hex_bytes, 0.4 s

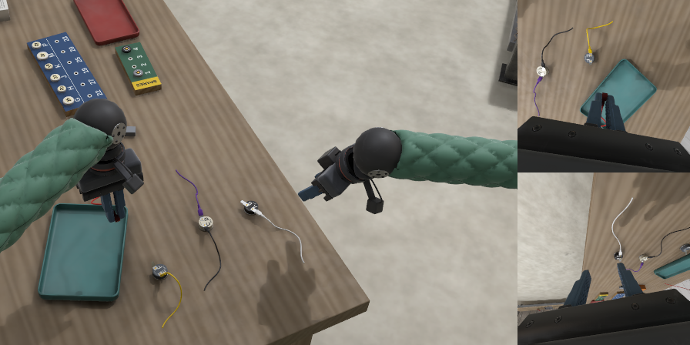R 197 1224 1042, -43 85 32, -60 0 -80, 48. L -177 1200 936, 7 99 -10, -88 2 -47, 9. Camera 1347, 5 75 66, 100 -7 0

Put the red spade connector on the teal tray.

7FC80B8007FF8007FE8F985CB179307C876F8FDFF7
